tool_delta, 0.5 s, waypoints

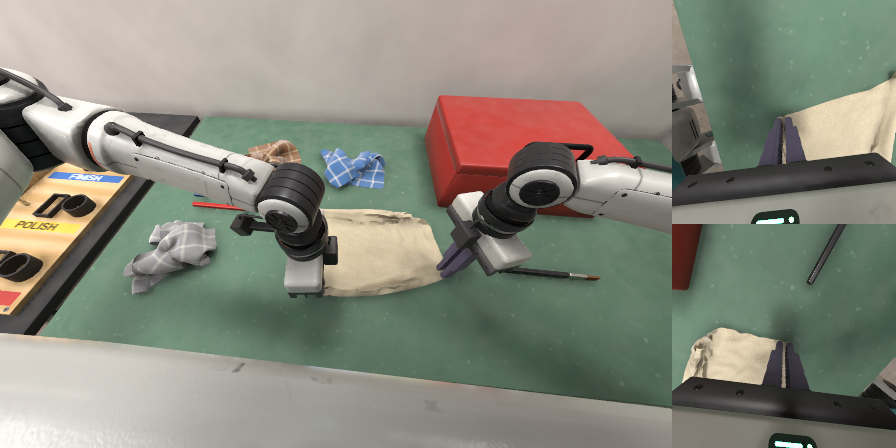R 229 453 209, -5 100 -1, 23 1 -97, 6. L -35 454 174, 5 100 0, 1 0 100, 6. Base. Head 6 54. Camera 1268, 0 81 58, 100 0 0

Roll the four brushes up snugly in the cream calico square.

R500500502500500500499 L500500503500500500501 B500500500
